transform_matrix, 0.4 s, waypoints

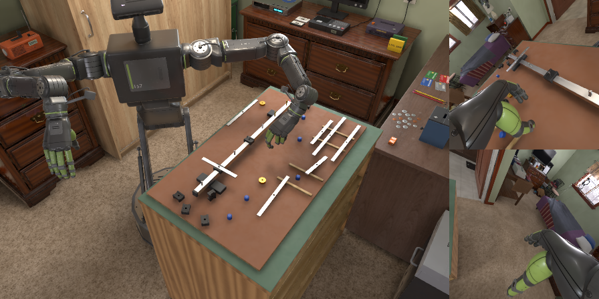R 549 -214 1163, 0 0 -100, 100 0 0, 96, tips 15 -12 123, 21 106 124, 4 106 125, -13 107 122, -28 104 102. L 355 480 953, -2 -1 -100, -42 91 0, 46, tips 15 -16 124, 24 -77 125, 7 -77 125, -10 -40 66, -21 -39 59. Base. Camera 1357 153 1926, -71 8 -70, 14 99 -3
right matrix: -0.001 1.000 -0.002 0.549 1.000 0.001 -0.001 -0.214 -0.001 -0.002 -1.000 1.163; gripper: 0.096; thumb: 0.015 -0.012 0.123; index: 0.021 0.106 0.124; middle: 0.004 0.106 0.125; ring: -0.013 0.107 0.122; little: -0.028 0.104 0.102
left matrix: -0.907 -0.421 -0.023 0.355 -0.421 0.907 -0.013 0.480 0.026 -0.003 -1.000 0.953; gripper: 0.046; thumb: 0.015 -0.016 0.124; index: 0.024 -0.077 0.125; middle: 0.007 -0.077 0.125; ring: -0.010 -0.040 0.066; little: -0.021 -0.039 0.059
base: 0.000 0.000 0.000

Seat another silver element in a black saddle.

right matrix: -0.001 1.000 -0.002 0.549 1.000 0.001 0.000 -0.215 0.000 -0.002 -1.000 1.163
left matrix: -0.572 -0.820 -0.017 0.382 -0.820 0.572 -0.029 0.526 0.034 -0.002 -0.999 0.943; thumb: 0.015 -0.017 0.124; ring: -0.010 -0.041 0.065
